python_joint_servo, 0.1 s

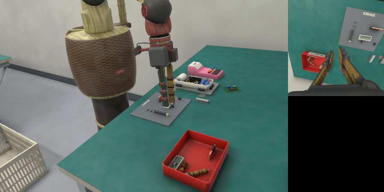R joints 8 24 45 68 -1 36 -42, 688 -94 118, 12 -2 -99, -55 83 -8, 18. Torso joints 294. Base. Camera 1178 -499 482, -74 48 -48, 58 81 -9
arm.servo_j([0.141, 0.421, 0.778, 1.195, -0.009, 0.624, -0.726])
arm.gripper.move(0.018)
torso.move(0.294)
base.move(0.000, 0.000, 0.000)

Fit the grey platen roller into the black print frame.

arm.servo_j([0.124, 0.378, 0.807, 1.268, -0.002, 0.645, -0.587])
